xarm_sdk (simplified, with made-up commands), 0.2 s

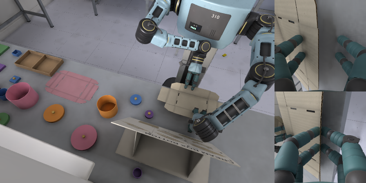R 339 79 62, 65 17 -74, -71 -19 -67, 0, tips 19 -5 131, 19 7 131, -19 6 130, -19 -6 130. L 494 186 44, -56 -14 -82, 79 20 -58, 60, tips 18 38 131, 19 -38 131, -19 -38 131, -19 38 131. Base. Camera 930 138 781, -46 -32 -82, -56 83 -1
right.set_servo_cartesian([338.8, 78.6, 62.3, -137.6, 0.0, -75.2])
right.set_gripper_position(0)
right.move_thumb(18.6, -5.3, 130.5)
right.move_index(18.6, 6.7, 130.8)
right.move_middle(-18.6, 5.9, 130.4)
right.move_ring(-18.6, -6.4, 130.2)
left.set_servo_cartesian([494.5, 186.4, 43.5, -144.8, 0.0, 104.4])
left.set_gripper_position(456)
left.move_thumb(18.4, 37.6, 131.1)
left.move_index(18.6, -38.5, 131.4)
left.move_middle(-18.6, -38.0, 131.3)
left.move_ring(-18.6, 38.5, 131.3)
base.move(0.0, 0.0, 0.0)

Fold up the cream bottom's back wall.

right.set_servo_cartesian([338.9, 78.6, 62.5, -137.1, 0.0, -75.3])
right.move_thumb(18.6, 9.8, 122.2)
right.move_index(18.6, -16.4, 116.5)
right.move_middle(-18.6, -15.2, 118.4)
right.move_ring(-18.6, 14.6, 117.9)
left.set_servo_cartesian([494.4, 186.5, 41.5, -145.1, 0.0, 104.5])
left.move_thumb(18.4, 37.0, 131.1)
left.move_index(18.6, -38.8, 131.4)
left.move_middle(-18.6, -38.2, 131.3)
left.move_ring(-18.6, 38.1, 131.3)
base.move(0.1, -0.2, 0.0)
